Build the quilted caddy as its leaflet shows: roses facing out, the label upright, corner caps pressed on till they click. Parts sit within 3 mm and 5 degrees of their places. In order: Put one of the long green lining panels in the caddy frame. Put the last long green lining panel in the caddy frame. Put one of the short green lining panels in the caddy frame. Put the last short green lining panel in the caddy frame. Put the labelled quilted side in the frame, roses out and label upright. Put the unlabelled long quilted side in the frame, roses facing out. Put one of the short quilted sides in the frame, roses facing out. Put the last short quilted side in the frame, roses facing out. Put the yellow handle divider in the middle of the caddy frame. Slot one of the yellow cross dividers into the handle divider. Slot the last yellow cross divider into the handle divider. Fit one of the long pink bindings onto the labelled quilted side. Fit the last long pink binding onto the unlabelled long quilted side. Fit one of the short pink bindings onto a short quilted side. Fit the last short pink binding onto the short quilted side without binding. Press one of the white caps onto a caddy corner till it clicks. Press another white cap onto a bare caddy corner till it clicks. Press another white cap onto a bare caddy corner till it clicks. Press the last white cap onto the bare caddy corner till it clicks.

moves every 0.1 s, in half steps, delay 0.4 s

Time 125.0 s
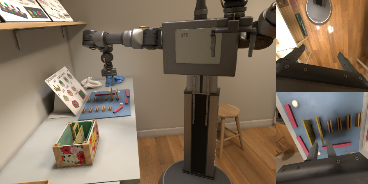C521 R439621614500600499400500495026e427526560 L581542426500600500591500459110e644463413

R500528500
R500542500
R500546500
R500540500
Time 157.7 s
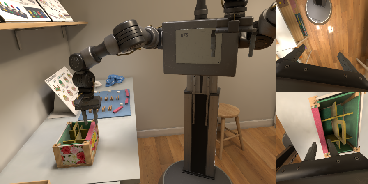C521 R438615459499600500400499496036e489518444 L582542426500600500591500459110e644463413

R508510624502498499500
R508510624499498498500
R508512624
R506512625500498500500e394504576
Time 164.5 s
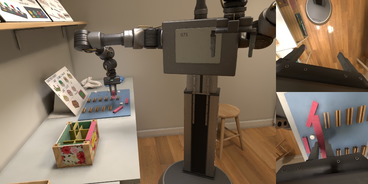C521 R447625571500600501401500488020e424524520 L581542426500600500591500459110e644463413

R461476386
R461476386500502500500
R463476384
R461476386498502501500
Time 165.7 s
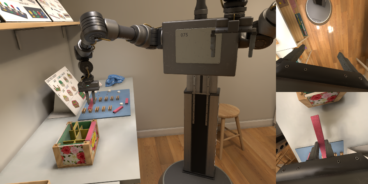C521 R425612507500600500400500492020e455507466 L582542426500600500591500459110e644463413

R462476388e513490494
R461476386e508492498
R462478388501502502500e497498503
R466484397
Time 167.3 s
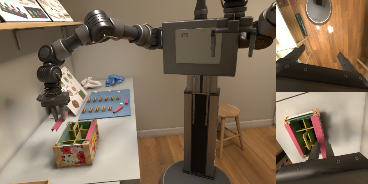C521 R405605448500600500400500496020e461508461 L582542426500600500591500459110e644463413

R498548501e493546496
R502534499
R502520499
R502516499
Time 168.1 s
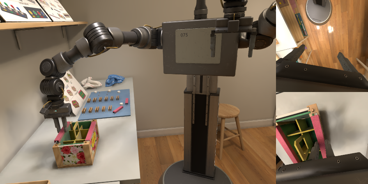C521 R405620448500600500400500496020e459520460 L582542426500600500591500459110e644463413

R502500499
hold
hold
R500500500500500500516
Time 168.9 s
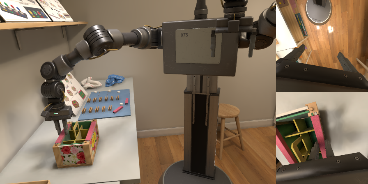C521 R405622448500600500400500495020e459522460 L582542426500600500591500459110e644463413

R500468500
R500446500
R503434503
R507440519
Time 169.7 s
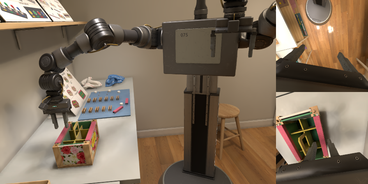C521 R405611449499600500400499495036e461513459 L582542426500600500591500459110e644463413

R542522611499508498500e503502497
R542524611502514499500e493506504
R544524610502518499500e491506505
R545524608502520499500e484510509
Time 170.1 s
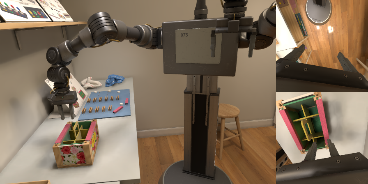C521 R411610464500600500400500496036e465510457 L582542426500600500591500459110e644463413

R548522609500522500500
R547522607500522500500
R549522607501522498500
R551524604501522498500
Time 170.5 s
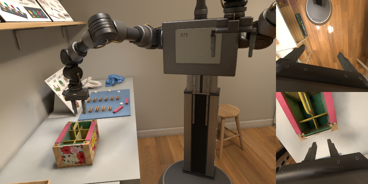C521 R420615486500600500400500507036e463511458 L582542426500600500591500459110e644463413

R553524606502522499500
R555524605500522500500e437526558
R557522605500520500500e432526570
R559522604500522500500
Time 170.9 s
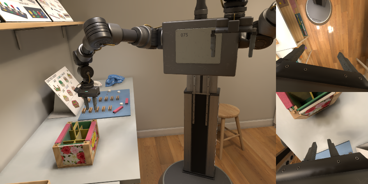C521 R430619506500600500402500522036e456515463 L582542426500600500591500459110e644463413

R560524602500522500500
R560524602500522500500
R560524602499520498500
R556526593501516498500
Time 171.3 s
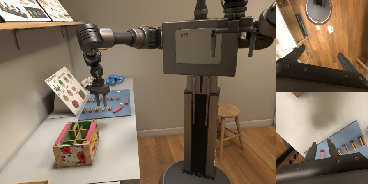C521 R440623527500600500407500535036e443521476 L582542426500600500591500459110e644463413

R545534577500510500500
R533536555500506500500
R519532532
R507524512
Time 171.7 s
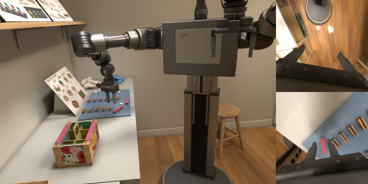C521 R452628546500600500412500548036e430529498 L581542426500600500591500459110e644463413

hold
hold
hold
hold
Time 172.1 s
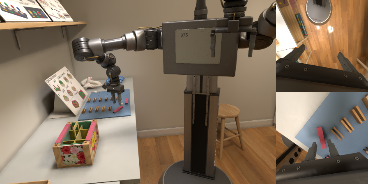C521 R457635554500600500413500550036e426536510 L581542426500600500591500459110e644463413

R501512502
R500526500
R502540499
R500542500
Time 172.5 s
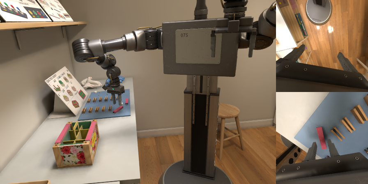C521 R456635554500600500413500550036e426537510 L582542426500600500591500459110e644463413

R500536500
R500524500
R502512499
hold
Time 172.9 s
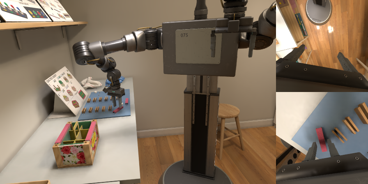C521 R457642554500600500413500550036e427542510 L581542426500600500591500459110e644463413

hold
hold
R500498500500500500464
hold
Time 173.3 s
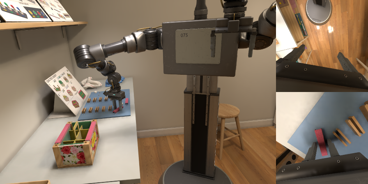C521 R457645554500600500413500550036e427545510 L582542426500600500591500459110e644463413

R500500500
hold
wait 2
R499490498
R499472496
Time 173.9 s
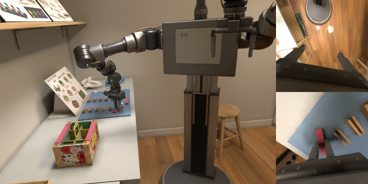C521 R457645554500600500413500550020e427545510 L582542426500600500591500459110e644463413

R490454480500504500500
R480442456500512500500
R469442430500522500500
R462446411500530500500
R458452404500536500500
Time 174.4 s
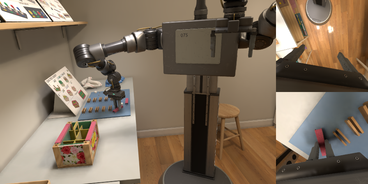C521 R456642553500600500414500550020e427541508 L581542426500600500591500459110e644463413

R458454404500538500500
R458454404500540500500e573436400
R458454404500540500500e576436411
R455454402501540502500e578440421
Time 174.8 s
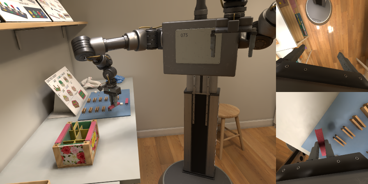C521 R450631539500600500423500563020e435528487 L582542426500600500591500459110e644463413

R455454402500540500500
R455454402500540500500
R457456402500540500500
R458456404500540500500
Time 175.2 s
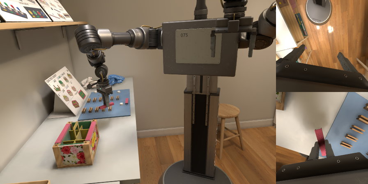C521 R442622521500600500442500581020e449516469 L581542426500600500591500459110e644463413

R456454404500540500500
R456454404500538500500e540456487
R458456404499534502500
R462466413499528502500
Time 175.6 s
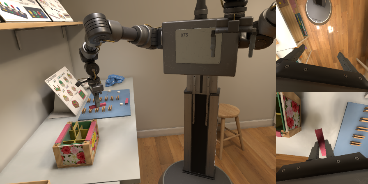C521 R433613501500600500466500594020e463507460 L582542426500600500591500459110e644463413

R468480428500518500500
R475496447500510500500
R485514467
R492518486
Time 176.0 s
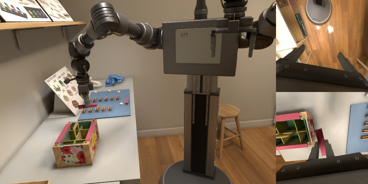C521 R425604483500600500489500599020e470500457 L582542426500600500591500459110e644463413

hold
R500502500
hold
hold
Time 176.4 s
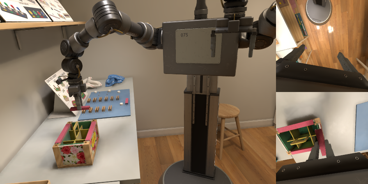C521 R420604473500600501496499600020e470501457 L582542426500600500591500459110e644463413

R500522500
R500542500
R501558502
R500556500
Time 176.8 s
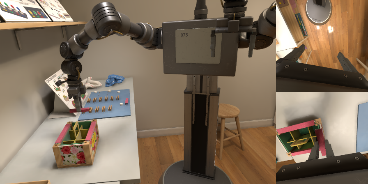C521 R420605473500600500496500600020e470502457 L582542426500600500591500459110e644463413

R500548500
R500532500
R501520502
R500514500
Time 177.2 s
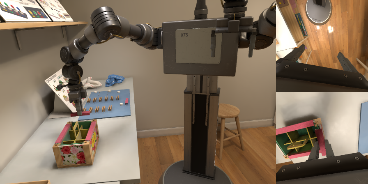C521 R420613473500600500496500600020e468509456 L581542426500600500591500459110e644463413

R500514500
R500516500
hold
hold
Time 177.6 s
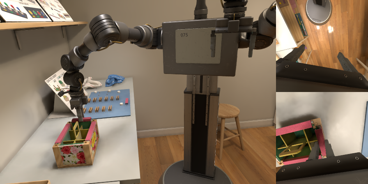C521 R420619473500600500496500600020e467513455 L582542426500600500591500459110e644463413

hold
hold
hold
R500500500499500498516
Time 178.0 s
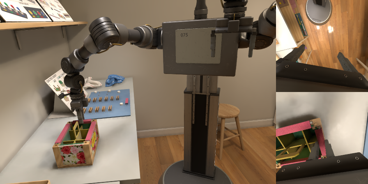C521 R420622473500600500496500600020e466515455 L582542426500600500591500459110e644463413

hold
hold
hold
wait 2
R501490502
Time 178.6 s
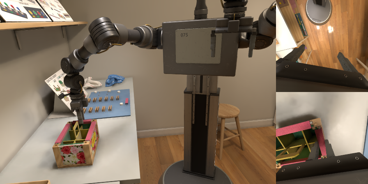C521 R420622473500600500496500600035e466515456 L582542426500600500591500459110e644463413

R501472502
R506462515500502500500e505464505
R517464539500506500500e502464508
R525478570500514500500e494476510
R532494591500524500500e483490515
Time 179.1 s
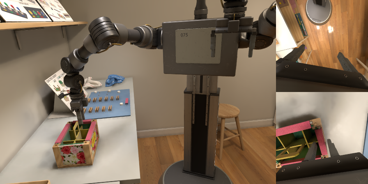C521 R420621473500600500496500600036e466515456 L581542426500600500591500459110e644463413

R535508600500534500500e469500523
R535514598500540500500e462504527
R534514596502542499500e458508530
R534514595502542499500e453510535
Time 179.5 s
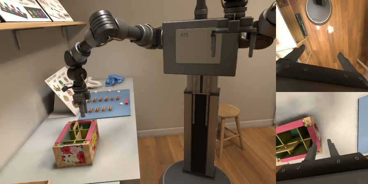C521 R425615485500600500504500600036e465508458 L582542426500600500591500459110e644463413

R534512595502542499500
R534512595500542500500
R534512595500542500500
R534514595500542500500
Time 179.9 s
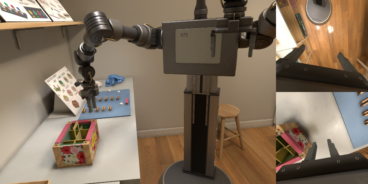C521 R431618503500600500531500595036e457509464 L581542426500600500591500459110e644463413

R535514594500542500500
R537514592500542500500
R537512594500542500500
R537512592500542500500
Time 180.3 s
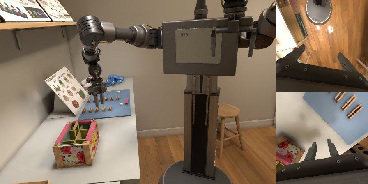C521 R438620522500600500557500582036e446513474 L582542426500600500591500459110e644463413

R539512593499542498500e444522610
R541514591499542498500e451524612
R541512591500542500500e459526617
R543512590502542499500e468526620
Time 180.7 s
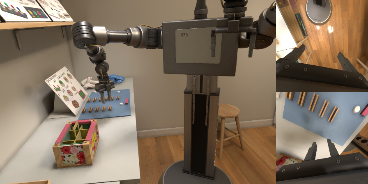C521 R445623540499600500578501563036e434518491 L582542426500600500591500459110e644463413

R545512590502540499500
R546512587500540500500
R549514590500540500500
R554514595500540500500
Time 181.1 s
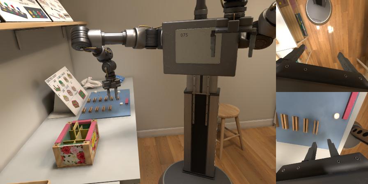C521 R453625558500600500592500538036e425523514 L581542426500600500591500459110e644463413

R553520589500532500500
R546526579500522500500
R534532557500512500500
R519532534
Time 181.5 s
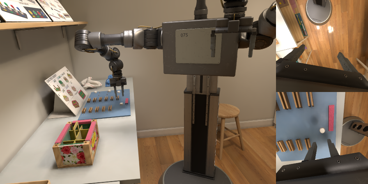C521 R462628575500600500599500512036e423528540 L581542426500600500591500459110e644463413

R508524514
hold
hold
hold
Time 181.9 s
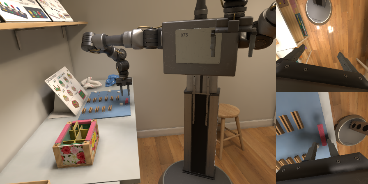C521 R469634587500600499600500501036e426532559 L582542426500600500591500459110e644463413

hold
R500514500
R501528502
R501540502
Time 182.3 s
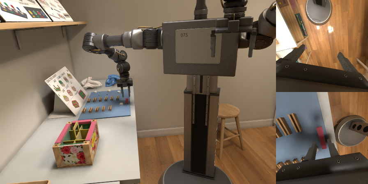C521 R470635588500600500600500501036e427532560 L581542426500600500591500459110e644463413

R499540502
R500534500
R500524500
R500512500
